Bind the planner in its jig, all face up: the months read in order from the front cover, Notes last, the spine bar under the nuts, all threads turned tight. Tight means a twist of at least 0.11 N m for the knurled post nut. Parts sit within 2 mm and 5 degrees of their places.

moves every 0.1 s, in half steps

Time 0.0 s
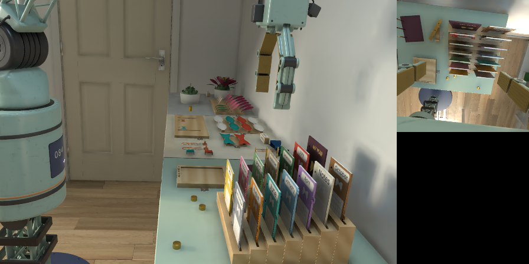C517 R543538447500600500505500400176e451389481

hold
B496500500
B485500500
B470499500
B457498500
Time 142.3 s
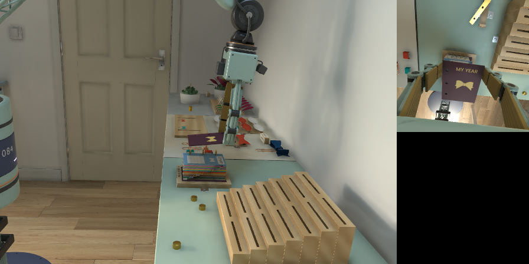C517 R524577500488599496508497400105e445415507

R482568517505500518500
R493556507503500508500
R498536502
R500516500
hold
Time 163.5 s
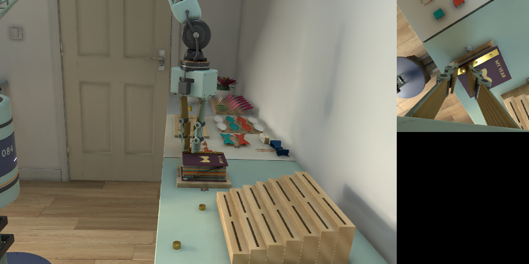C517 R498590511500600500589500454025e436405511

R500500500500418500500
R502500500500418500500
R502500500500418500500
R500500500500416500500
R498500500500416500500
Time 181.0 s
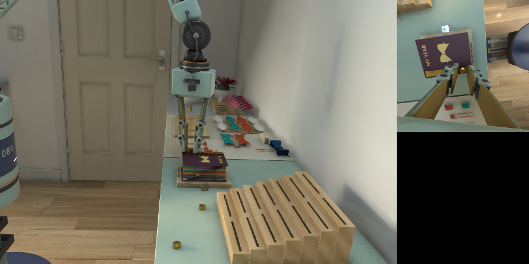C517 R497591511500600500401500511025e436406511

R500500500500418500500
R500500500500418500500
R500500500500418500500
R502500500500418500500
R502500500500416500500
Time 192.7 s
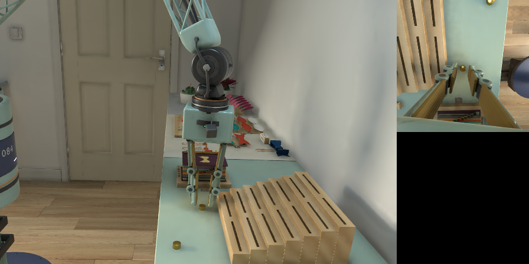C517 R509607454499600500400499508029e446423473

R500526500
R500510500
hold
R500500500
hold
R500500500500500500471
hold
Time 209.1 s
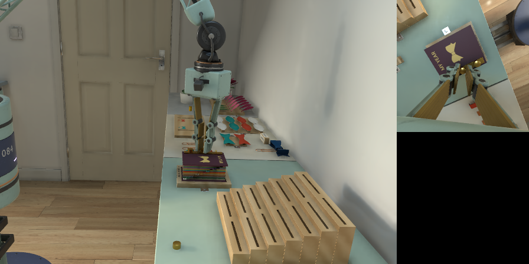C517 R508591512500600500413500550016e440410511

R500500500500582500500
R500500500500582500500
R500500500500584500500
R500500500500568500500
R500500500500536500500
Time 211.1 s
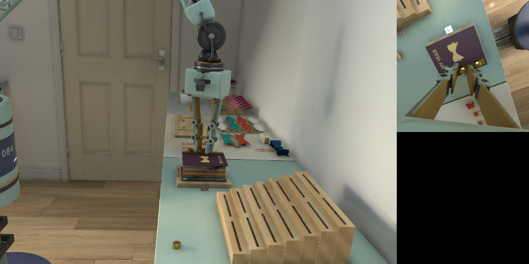C517 R508591512500600500407500537025e440410511

R500500500500416500500
R500500500500416500500
R502500500500416500500
R500500500500418500500
R500500502500418500500
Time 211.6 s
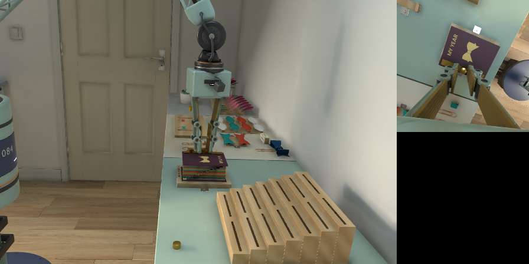C517 R508591512500600500408500462025e440410511

R500500502500418500500
R500500500500416500500
R500500500500418500500
R500500500500418500500
R500500500500418500500
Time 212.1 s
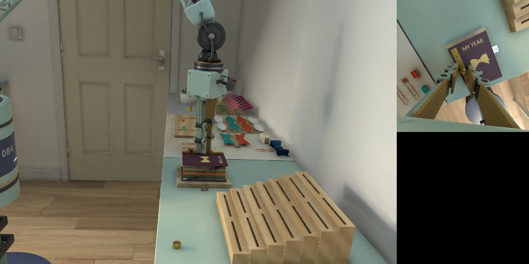C517 R508591512500600500459500409025e440410512

R500500500500416500500
R500500500500416500500
R500500502500416500500
R500500500500418500500
R500500500500418500500
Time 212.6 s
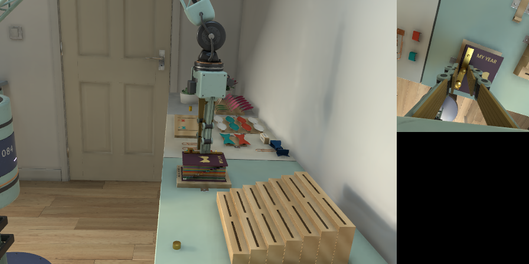C517 R508591512500600500534500406025e440410512

R500500500500416500500
R498500500500416500500
R498500500500418500500
R500500500500418500500
R500500500500418500500
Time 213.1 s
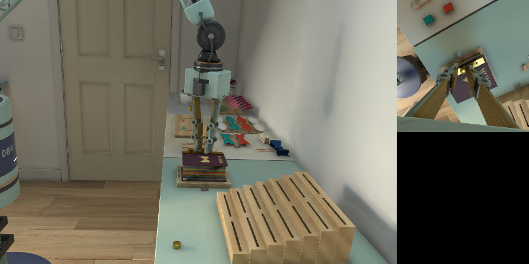C517 R508591512500600500590500456024e440410512

R500500500500418500500
R500500500500418500500
R500500500500416500500
R500500500500416500500
R500500500500418500500
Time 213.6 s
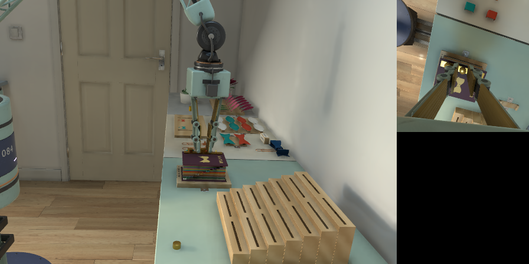C517 R508591512500600500595500531024e440410512

R500500500500418500500
R500500500500418500500
R500500500500416500500
R500500500500416500500
R500500500500418500500
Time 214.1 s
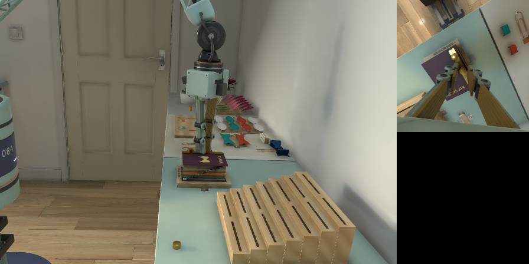C517 R508591512500600500547500588024e440410512

R500500500500436500500
R500500500500468500500
hold
hold
R500500500500502500475
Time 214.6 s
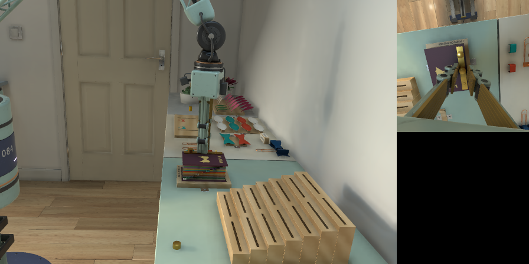C517 R508591512500600500519500598025e440410512

hold
hold
hold
hold
hold
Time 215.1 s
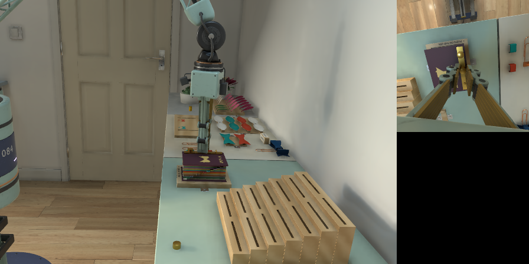C517 R508591512500600500520500598016e440410512

R500500500500506500500
R500500500500534500500
R500500500500564500500
R500500500500580500500
R500500500500582500500
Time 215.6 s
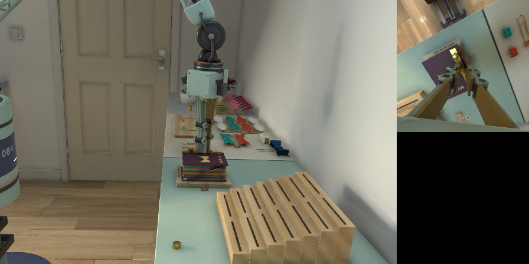C517 R508591512500600500556500583016e440410512

R500500500500582500500
R500500500500584500500
R500500500500584500500
R500500500500582500500
R500500500500582500500
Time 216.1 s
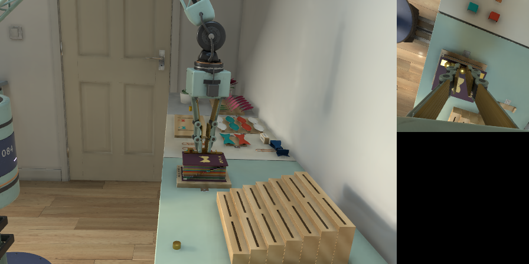C517 R508591512500600500598500522016e440410512

R500500500500584500500
R502500500500584500500
R502500500500582500500
R500500500500582500500
R500500500500584500500
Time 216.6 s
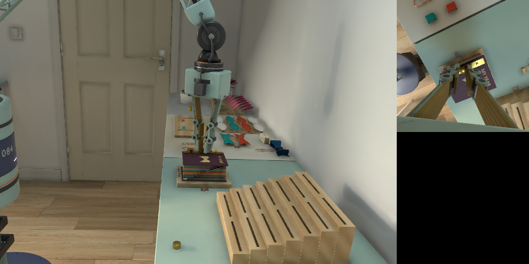C517 R508591512500600500585500448016e440410511

R500500500500584500500
R500500500500582500500
R500500500500582500500
R500500500500584500500
R500500500500584500500
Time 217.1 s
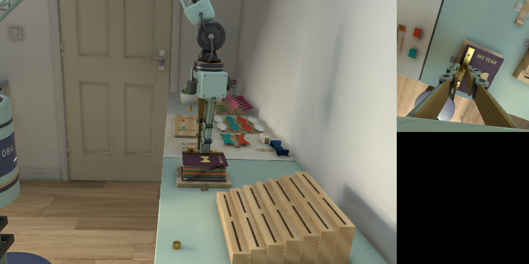C517 R508591512500600500525500403016e440410511

R500500498500582500500
R500500498500582500500
R500500498500584500500
R500500500500584500500
R500500500500584500500
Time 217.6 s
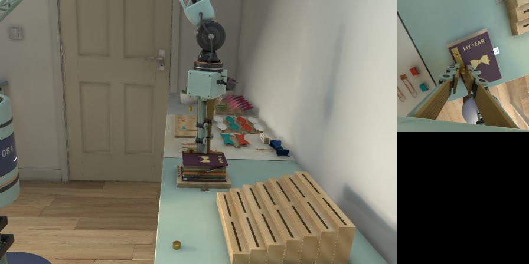C517 R508591512500600500451500413016e440410511

R500500498500582500500
R500500498500582500500
R500500498500582500500
R500500500500582500500
R500500500500584500500
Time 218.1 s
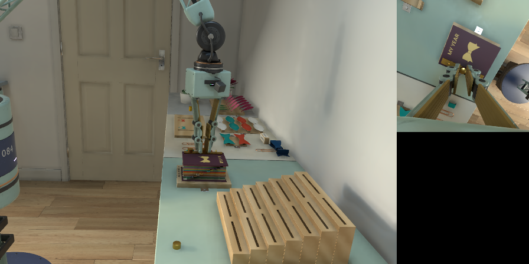C517 R508591512500600500404500471016e440410511

R500500500500584500500
R500500500500582500500
R500500500500582500500
R498500500500584500500
R498500500500584500500
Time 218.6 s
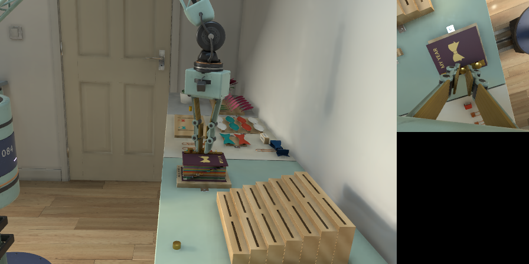C517 R508591512500600500411500546016e440410511

R498500500500582500500
R500500500500582500500
R500500500500582500500
R500500500500584500500
R498500500500562500500
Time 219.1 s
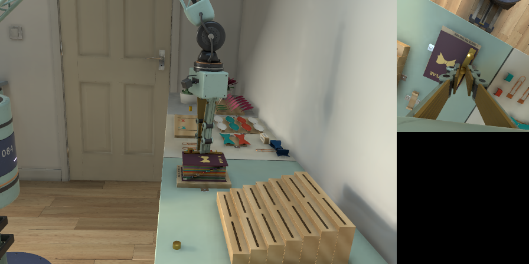C517 R508591512500600500467500595016e440410512

R498500500500528500500
R500500500500506500500
hold
R500500500500500500510
R500500500500500500508
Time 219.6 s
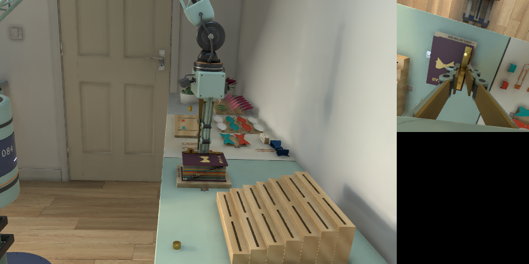C517 R508591512500600500480500598017e440410512

hold
hold
hold
R500500500500478500500
R500500500500446500500
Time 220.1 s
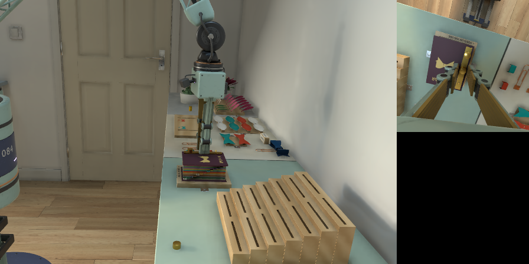C517 R508591512500600500474500597025e440410512

R500500500500424500500
R500500500500418500500
R502500500500416500500
R502500500500416500500
R500500500500418500500
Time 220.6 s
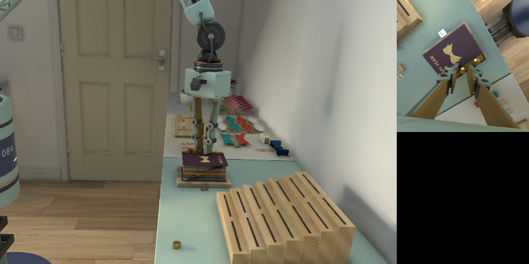C517 R508591512500600500416500554025e440410512

R500500500500418500500
R500498500500418500500
R500500500500416502500
R500500500500416502500
R502500500500418500500
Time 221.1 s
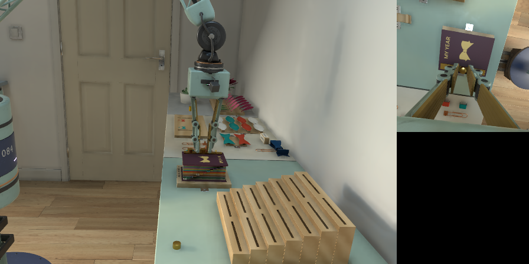C517 R508591512500600500402500481025e440410511

R500500500500418500500
R500500502500418500500
R500500502500418500500
R500500500500418500500
R500500500500418500500
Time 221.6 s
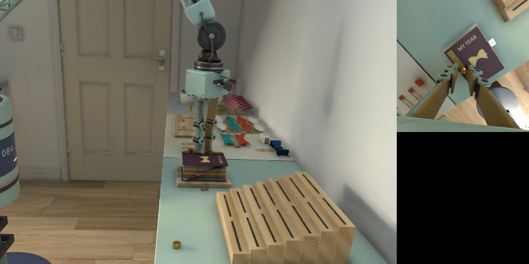C517 R508591512500600500442500419025e440410512

R500500500500416500500
R498500500500416500500
R498500500500418500500
R500500500500418500500
R500500500500418500500
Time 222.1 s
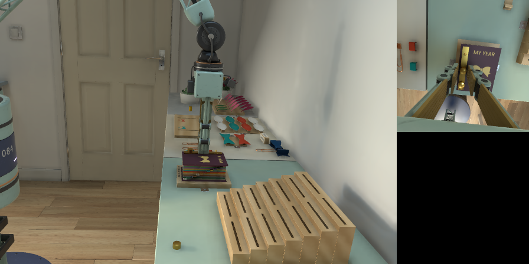C517 R508591512500600500514500401025e440410512

R500500500500418500500
R500500500500418500500
R500500500500416500500
R500500500500418500500
R500500500500418500500
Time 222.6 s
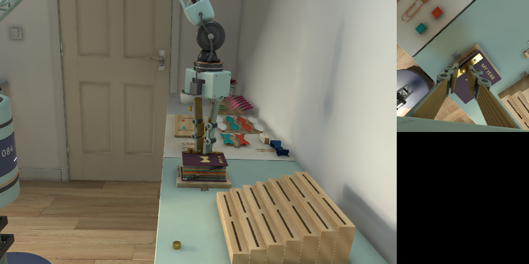C517 R508591512500600500574500433025e440410512

R500500500500418500500
R500500500500416500500
R500500500500416500500
R500500500500418500500
R500500500500418500500
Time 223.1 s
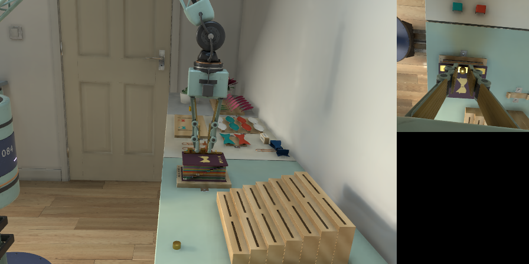C517 R508591512500600500599500510025e440410512

R500500500500418500500
R500500500500418500500
R500500500500418500500
R500500500500416500500
R500500500500416500500
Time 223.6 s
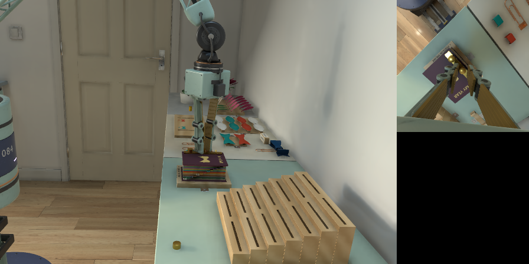C517 R508591512500600500565500576025e440410512

R500500500500418500500
R500500500500428500500
R500500500500458500500
hold
hold
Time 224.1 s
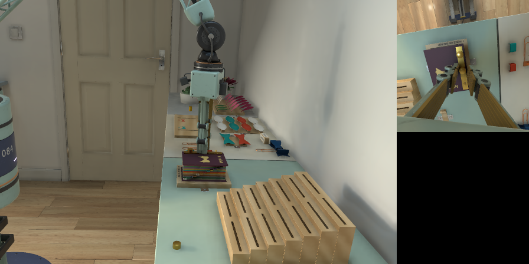C517 R508591512500600500521500598025e440410512

hold
R500500500500500500475
hold
hold
hold
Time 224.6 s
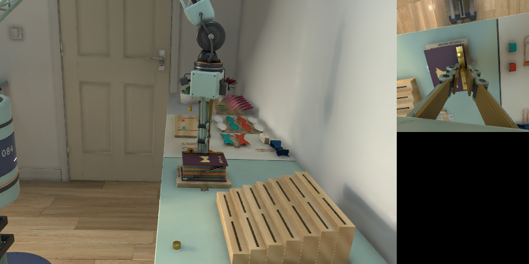C517 R508591512500600500521500598017e440410512

hold
hold
R500500500500510500500
R500500500500542500500
R500500500500570500500
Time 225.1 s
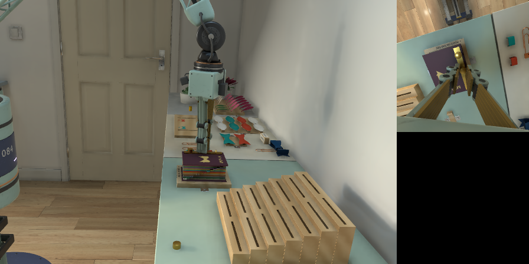C517 R508591512500600500540500592016e440410512

R500500500500584500500
R500500500500584500500
R500500500500584500500
R500500500500584500500
R500500500500584500500
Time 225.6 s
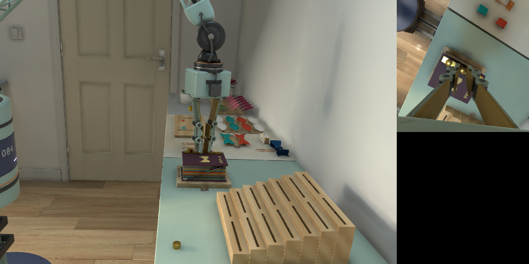C517 R508591512500600500593500537016e440410512

R500500500500584500500
R500500500500584500500
R500500500500584500500
R502500500500584500500
R502500500500584500500
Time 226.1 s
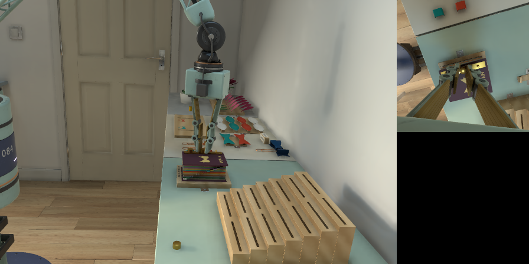C517 R508591512500600500592500462016e440410511

R502500500500586500500
R502500500500586500500
R502500500500584500500
R500500500500584500500
R500500500500584500500
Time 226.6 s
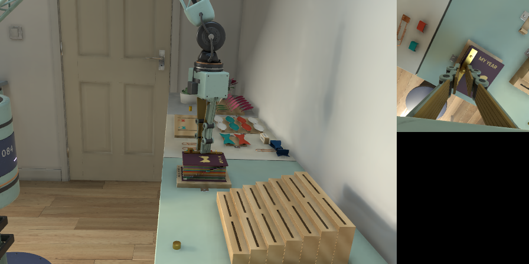C517 R508591512500600500539500408016e440410511

R500500500500584500500
R500500498500584500500
R500500498500584500500
R500500498500584500500
R500500500500586500500
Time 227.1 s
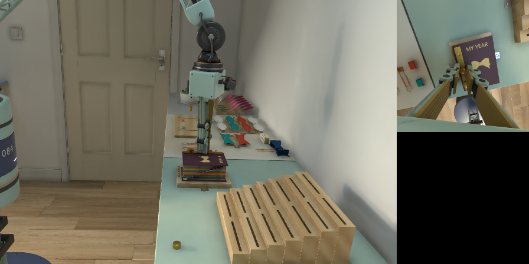C517 R508591512500600500463500407016e440410511

R500500498500584500500
R500500498500584500500
R500500498500584500500
R500500500500584500500
R500500500500584500500
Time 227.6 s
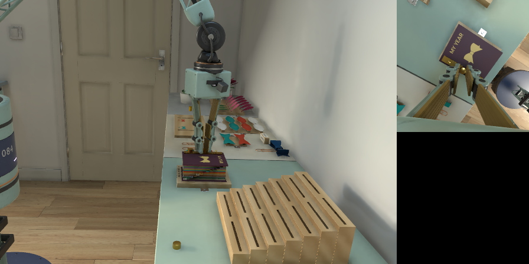C517 R508591512500600500412500453016e440410511

R500500500500584500500
R500500500500584500500
R500500500500586500500
R500500500500586500500
R498500500500586500500
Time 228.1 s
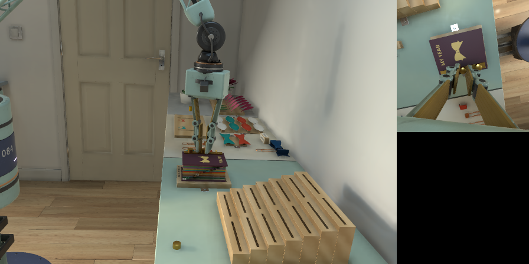C517 R508591512500600500407500536017e440410511

R498500500500586500500
R498500500500586500500
R498500500500586502500
R498500500500574500500
R500500500500544500500
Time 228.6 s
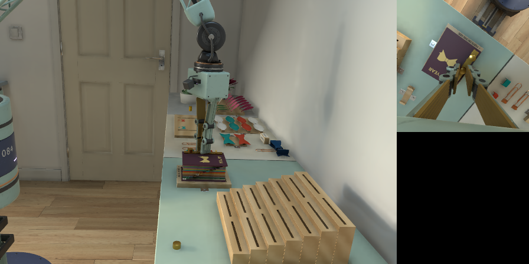C517 R508591512500600500453500588017e440410511

hold
hold
R500498500500502500510
R500498500500500500508
hold
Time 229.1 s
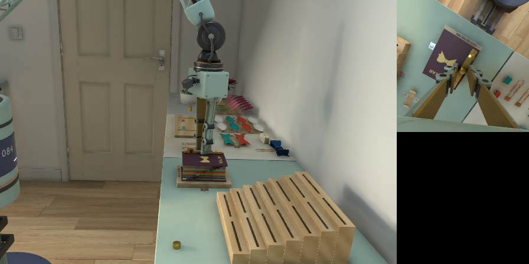C517 R508591512500600500455500589027e440410511

hold
hold
hold
R499466496500500500505
R498432488500498500500
R492420461500492500500
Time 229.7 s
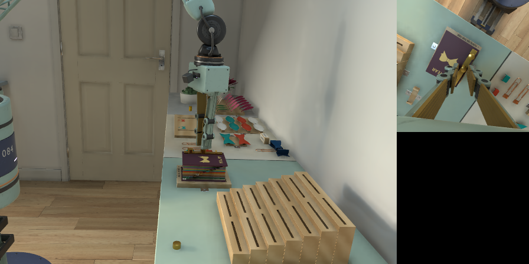C517 R508584511500600500454500589029e436406511

R492442428500484502500
R490474402503478504500
R487498393501476504500
R486514391500476502500
R486518391498476500500
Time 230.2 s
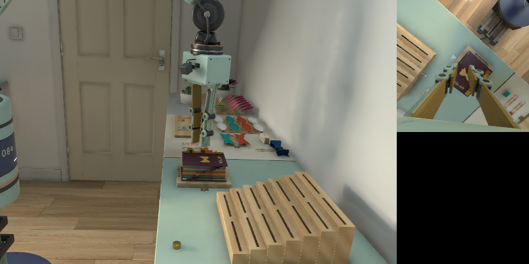C517 R505577487499600501438498579030e431402496

R486518389498476500500
R486522391498476500500
R486522391498476500500
R487522393498476500500
R487526393496476501500
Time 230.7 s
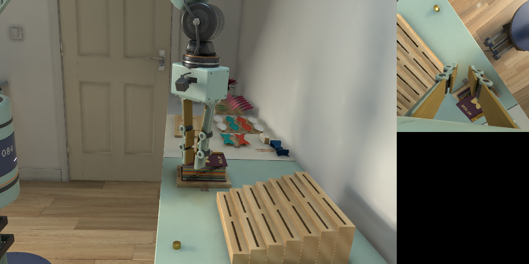C517 R501583458499600502422498563030e431406478

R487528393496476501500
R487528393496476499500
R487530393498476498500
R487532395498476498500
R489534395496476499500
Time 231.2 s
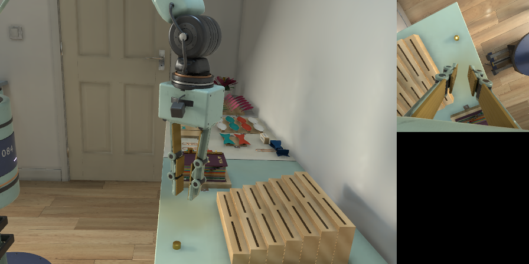C517 R497590430499600502410498544030e432413459

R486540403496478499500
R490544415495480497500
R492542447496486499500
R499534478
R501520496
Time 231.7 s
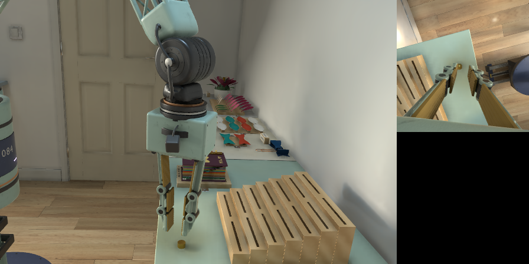C517 R495600412499600502405499530030e433422447

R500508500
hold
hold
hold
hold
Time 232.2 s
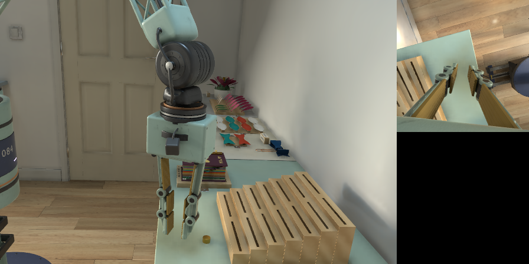C517 R495601412499600500405499531030e434422447

R504500501
R525500508500498500500
R547500517500494500500
R560502524500492500500
R560502522500494498500
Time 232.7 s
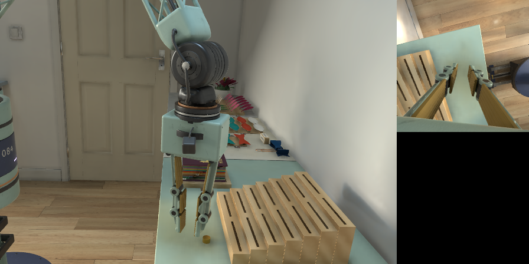C517 R503601415499600500404499527030e438425450

R549502519500496498500
R536500513500496498500
R519500507
hold
R500500500
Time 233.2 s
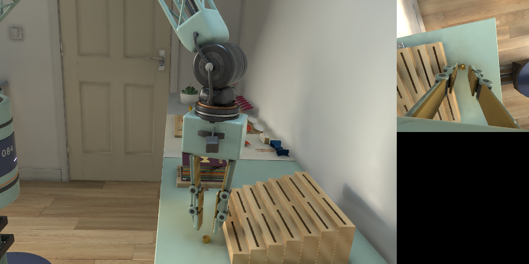C517 R511602418499600500403499525030e442428453

hold
R500504500
R500522500
R500540500
R502542500
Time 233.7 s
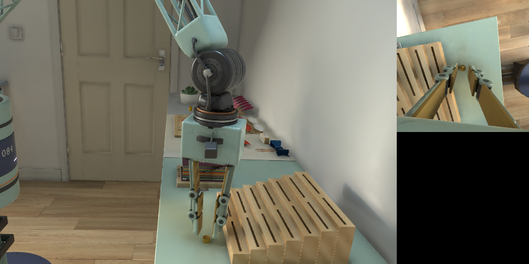C517 R511606418500600500403500525030e443431452

R502528500
hold
hold
hold
hold
